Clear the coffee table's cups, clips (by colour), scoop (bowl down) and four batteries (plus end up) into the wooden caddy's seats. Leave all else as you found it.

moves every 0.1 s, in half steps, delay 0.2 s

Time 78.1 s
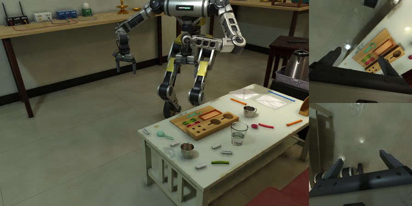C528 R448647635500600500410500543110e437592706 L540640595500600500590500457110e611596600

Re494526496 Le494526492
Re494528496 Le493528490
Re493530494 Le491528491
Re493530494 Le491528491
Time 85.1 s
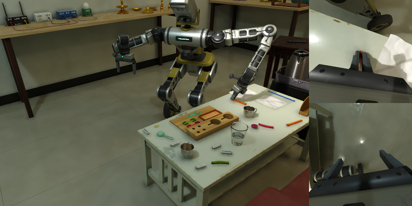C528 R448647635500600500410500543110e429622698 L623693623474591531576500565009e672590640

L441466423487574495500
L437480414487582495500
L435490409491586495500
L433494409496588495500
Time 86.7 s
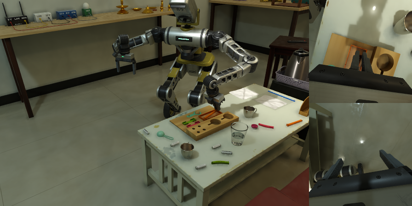C528 R448647635500600500410500543110e429622698 L587686575532591525562500421009e632624595

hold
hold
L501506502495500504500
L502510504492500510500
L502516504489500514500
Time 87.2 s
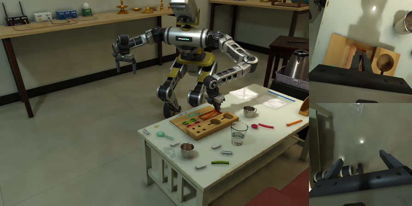C528 R448647635500600500410500543110e429622698 L587686575532592525562500421009e632624595

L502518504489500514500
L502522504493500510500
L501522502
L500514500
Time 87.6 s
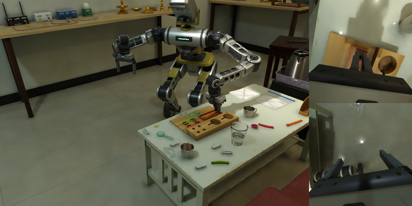C528 R448647635500600500410500543110e429622698 L588689575524595518562499421009e637624598

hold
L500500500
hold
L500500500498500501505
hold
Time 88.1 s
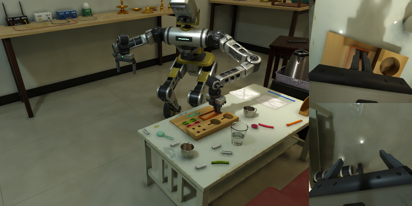C528 R448647635500600500410500543110e429622698 L588692576523596517562500421009e638625599

L500498500
L502482499
L508462499500494500500
L534448493494474496500
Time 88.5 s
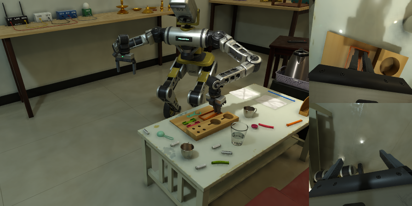C528 R448647635500600500410500543110e429622698 L588692576522596517562499421014e638624599

L566446486487450491506
L594454480479430487500
L608468478476418486500
L615480477475414487500
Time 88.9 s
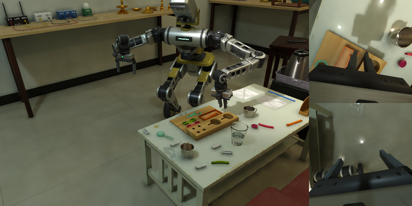C528 R448647635500600500410500543110e429622698 L597681573522596516579492440020e644620602

L616486476475412487500
L616490476475412487500
L616494474475412487500
L616498476474412490500
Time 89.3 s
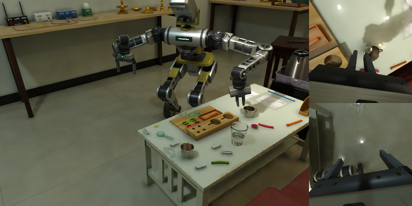C528 R448647635500600500410500543110e429622698 L622677569522597512597477501020e658612612

L618500475472412491500
L618500475473412493500
L616502476473412493500
L616506476473412494500
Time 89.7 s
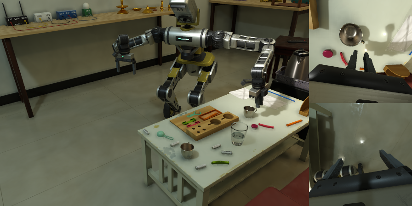C528 R448647635500600500410500543110e429622698 L644676564523597508579477557020e665606621

L616510476473412494500
L616512476473412494500
L614514475474412496500
L608522476474418496500
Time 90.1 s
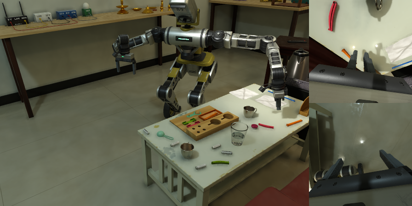C528 R448647635500600500410500543110e429622698 L672678558523597504518492598020e667603625

L596528479477426497500
L570530486482446499500
L542528490488466499500
L519518494
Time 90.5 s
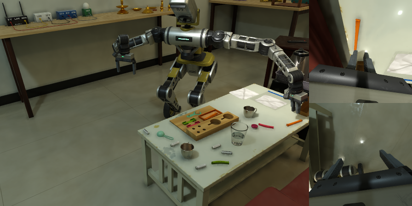C528 R448647635500600500410500543110e429622698 L694682554524597501461509592020e665607621

L505508496497496499500
hold
hold
hold
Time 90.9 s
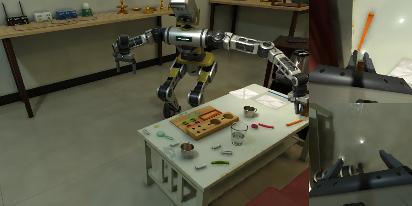C528 R448647635500600500410500543110e429622698 L698686553524597499451513586020e663610618

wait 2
L504516494503508501500
L510534489503516501500
L507544490500514500500
L505540496
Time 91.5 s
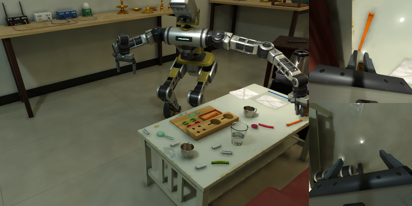C528 R448647635500600500410500543110e429622698 L698688552524597499455512588020e662611618

L500526500
L500510500
hold
L500500500500500500487
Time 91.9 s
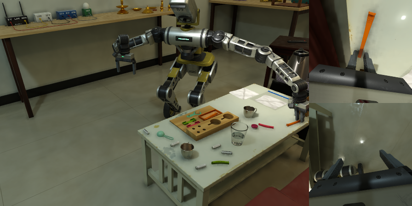C528 R448647635500600500410500543110e429622698 L699695551524597498459512590020e658616614

hold
L500500500
hold
L500500500500500500497
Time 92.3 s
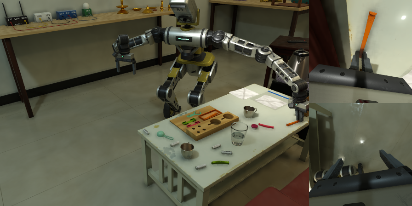C528 R448647635500600500410500543110e429622698 L699695551524597498459512590009e659616614

hold
L500500500
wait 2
L500480500
L493458499503506501500
L461442502506524504500
L424440508510546508500
L398450513513564509500
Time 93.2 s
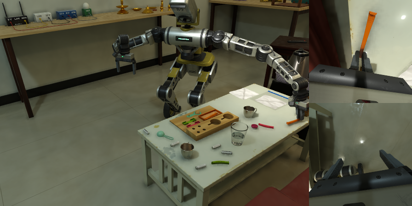C528 R448647635500600500410500543110e429622698 L699690551524597498460512591009e660614616

L383464513514574511500
L374478513514580511500
L372484513512580512500
L370490512510582513500
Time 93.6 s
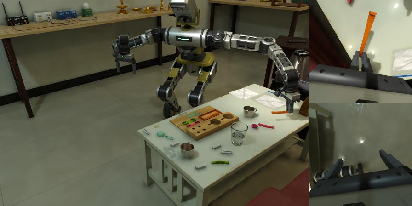C528 R448647635500600500410500543110e429622698 L679680553517599498501502600009e666605623

L370492514508582512500
L370494512506582513500
L370496514506582513500
L372500513503582512500
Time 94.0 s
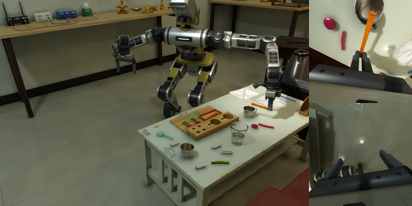C528 R448647635500600500410500543110e429622698 L652677556508600497557498582009e667603624

L372500513499580513500
L372502513497580512500
L372504513497580512500e469530461
L371508512494580511500e467528460
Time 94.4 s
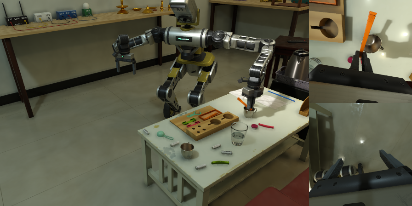C528 R448647635500600500410500543110e429622698 L625677559498600498593503535009e664607620

L372508512492580512500
L374512513490580511500
L377516514488580512500
L379520513486576513500
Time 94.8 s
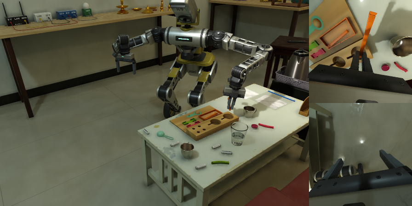C528 R448647635500600500410500543110e429622698 L597678561488599498597511477009e656614611

L389524512487570510500
L418528508488552508500
L450528505492532506500
L477518504497514503500
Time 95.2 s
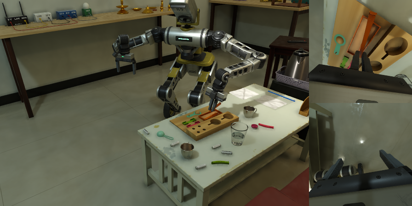C528 R448647635500600500410500543110e429622698 L572682564479598498568514428009e645622603

hold
hold
L502500499
hold
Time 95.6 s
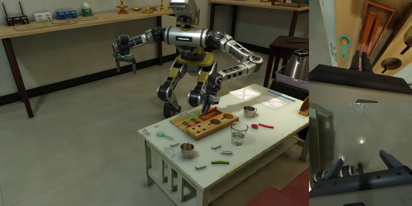C528 R448647635500600500410500543110e429622698 L565686565476597498556513418009e641626601

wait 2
L501512497
L503526497
L501532497
L500528500
L500518500
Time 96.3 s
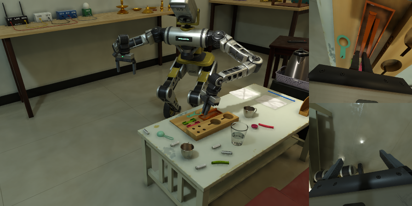C528 R448647635500600500410500543110e429622698 L566688565476597498557513418009e641626601

hold
hold
hold
L500500500500500500504
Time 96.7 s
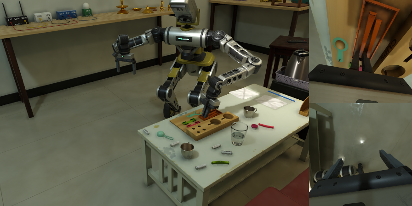C528 R448647635500600500410500543110e429622698 L566692564476597499556513418009e640628602

hold
hold
hold
L500488500
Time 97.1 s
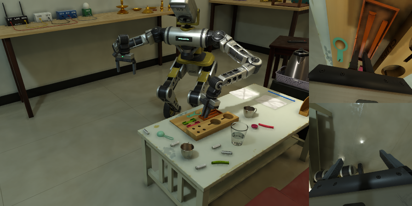C528 R448647635500600500410500543110e429622698 L566692564476597498556513418013e640628602

L502468499500498500500
L525452491504482498500
L563452480511456495500
L596460470515434493517
L616478465517420490500e546462525
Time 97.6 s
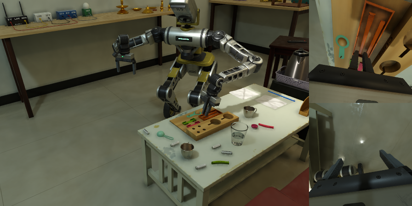C528 R448647635500600500410500543110e429622698 L567687564477597498561513421013e642626602

L622492465517414490500e543466527
L623500462516412491500e536472526
L623506462514412492500
L625508461513412490500
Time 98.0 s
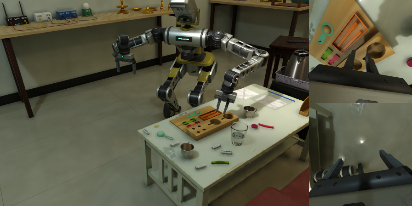C528 R448647635500600500410500543110e429622698 L590681557484599499593515467030e651618607

L626510463510412489500
L623512462508412490500
L621514463506414489500
L618516465504416489500
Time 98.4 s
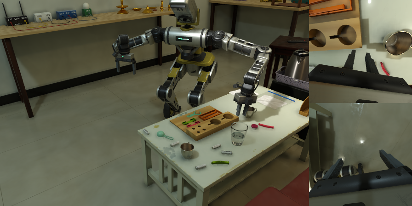C528 R448647635500600500410500543110e429622698 L617683549491600500595509531030e656615611

L601514470502428490500
L573510478501448493500
L542506486500470496500
L517504494499486498500
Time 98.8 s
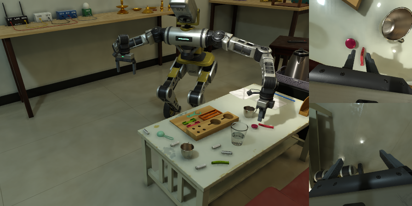C528 R448647635500600500410500543110e429622698 L641686542498600500560501580030e656616611

hold
L500500500
hold
hold
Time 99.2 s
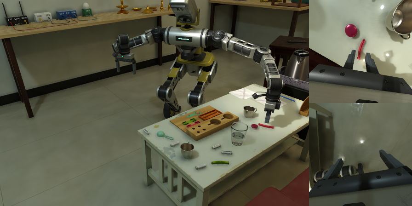C528 R448647635500600500410500543110e429622698 L647686540500600500548500588030e655616610

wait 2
L499516498500502500500
L499534498500504500500
L500544500
L500540500
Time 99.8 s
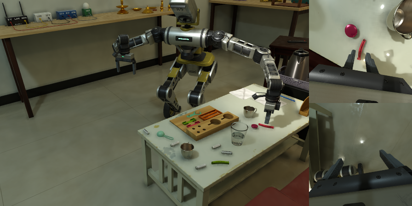C528 R448647635500600500410500543110e429622698 L647689540500600500549500587030e654617610

L500526500
hold
hold
L500498500499500498478
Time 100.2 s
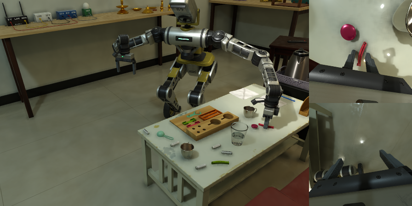C528 R448647635500600500410500543110e429622698 L647696540500600500550500587030e652620609

hold
L500500500500500500500
hold
hold
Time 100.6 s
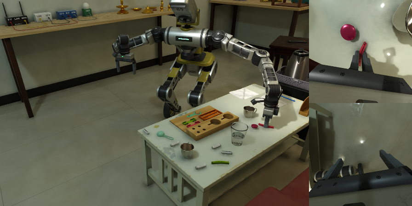C528 R448647635500600500410500543110e429622698 L647695540501600500550500587010e652620609

L500500500500500500497
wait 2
L496482500500502500500
L485464500500510500500
L455452503500528500500
L421454505500546500500
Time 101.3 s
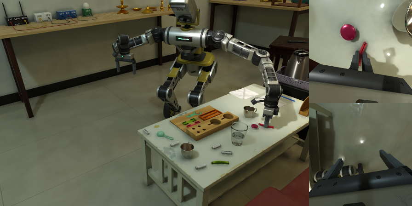C528 R448647635500600500410500543110e429622698 L646694540500600500550500587010e653620609

L398458508500560500500e492490488
L388466509500566500500e482496480
L385474508502570499500e474500477
L383480509503570501500
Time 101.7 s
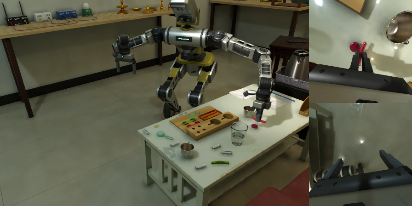C528 R448647635500600500410500543110e429622698 L635686540500600500569500572010e653617609

L382482507501570502500
L381486508500570500500
L381490508500570500500
L381494509500570500500
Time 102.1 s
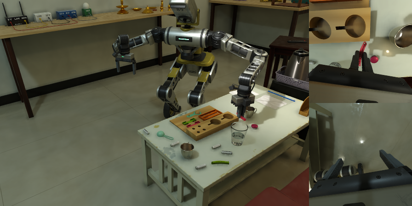C528 R448647635500600500410500543110e429622698 L607680542500600500597500523010e646618602

L381498509501570502500
L381502508501572502500
L381508508500572500500
L383514509500570500500e412506474
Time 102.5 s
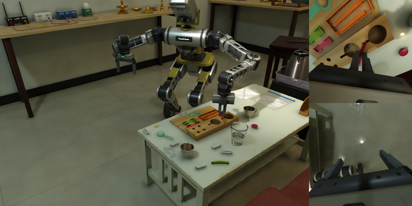C528 R448647635500600500410500543110e429622698 L582678544500600500596500471010e633621595

L391526507500564500500e412506480
L406536505498556501500
L436544505498540501500
L466540502500520500500
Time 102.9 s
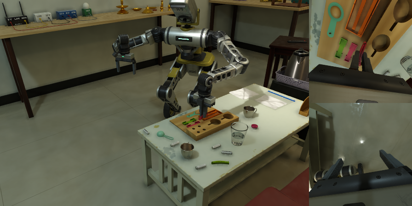C528 R448647635500600500410500543110e429622698 L557681546500600500569500428010e614623589

L487526501500508500500
hold
hold
hold
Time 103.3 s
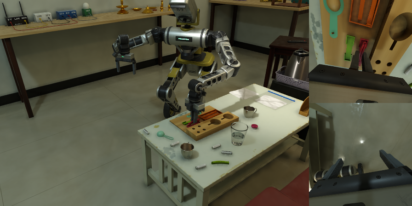C528 R448647635500600500410500543110e429622698 L548689546501600500554500416010e605626589

hold
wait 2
L500508500
L501516497
L500522500
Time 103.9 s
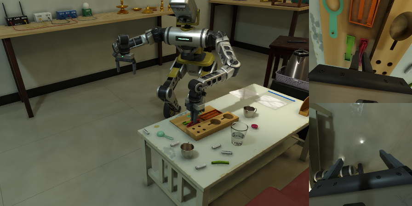C528 R448647635500600500410500543110e429622698 L548689546500600500554500416010e605626589

L500520500
hold
L500502500501500502500
hold
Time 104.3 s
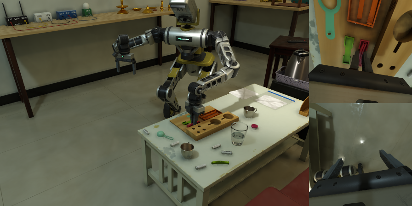C528 R448647635500600500410500543110e429622698 L548693546500600500554500416010e604628590

hold
L500500500500500500508
hold
hold
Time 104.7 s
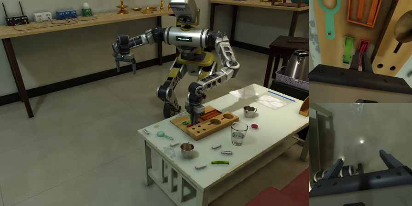C528 R448647635500600500410500543110e429622698 L548693546499600500554501416010e605628590

hold
L500498500
L500480500
L502460499
L517440503502498499500
L535436510503494497500
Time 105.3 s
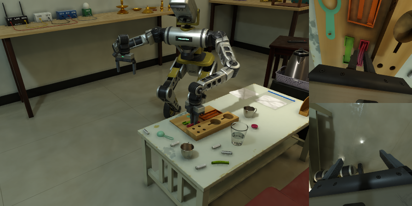C528 R448647635500600500410500543110e429622698 L548692546500600500554501416018e605628590

L569444517505488496500
L600462527508484494540e591476512
L617478531510482493540
L620486532510480493540
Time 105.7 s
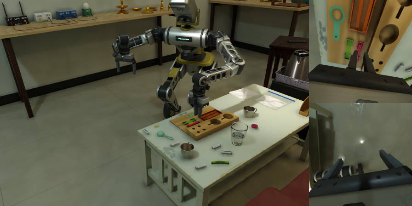C528 R448647635500600500410500543110e429622698 L555679548501600502557501418018e614623589

L620494534510480493532
L620498534510480493500
L620500534509480491500
L620502534507480492500
